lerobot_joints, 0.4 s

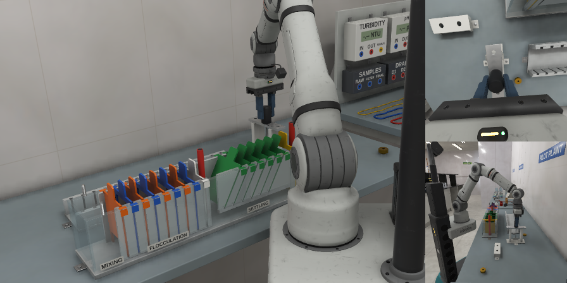R joints 77 33 90 0 57 -27, 191 -563 954, 0 1 -100, 76 65 0, 32. Torso joints 461. Base. Camera 138 931 1422, 14 -93 -35, -99 -13 -7
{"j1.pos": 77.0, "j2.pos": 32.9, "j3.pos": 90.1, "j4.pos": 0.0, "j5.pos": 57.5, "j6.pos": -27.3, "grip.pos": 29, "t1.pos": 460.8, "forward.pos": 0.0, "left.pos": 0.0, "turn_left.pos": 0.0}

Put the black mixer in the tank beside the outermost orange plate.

{"j1.pos": 77.0, "j2.pos": 30.3, "j3.pos": 87.4, "j4.pos": 0.1, "j5.pos": 62.8, "j6.pos": -27.3, "grip.pos": 0, "t1.pos": 460.9, "forward.pos": 0.0, "left.pos": 0.0, "turn_left.pos": 0.0}
